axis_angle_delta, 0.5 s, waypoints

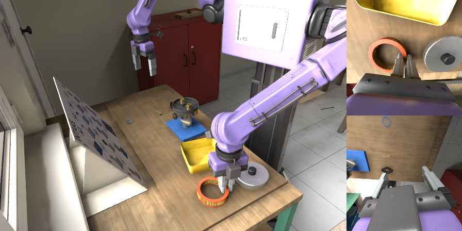R 415 -354 193, 0 0 -100, 0 -100 0, 94. L 588 202 35, 0 0 -100, -86 50 0, 11. Base. Camera 1010 465 606, -56 -62 -55, -71 70 -6

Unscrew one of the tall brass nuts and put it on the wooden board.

right position: 0.0 0.0 0.0
left position: -0.1 -0.1 1.5; rotation: -0.12 0.99 -0.03 0.2; gripper: 2.6
base: 0.0 0.0 0.0
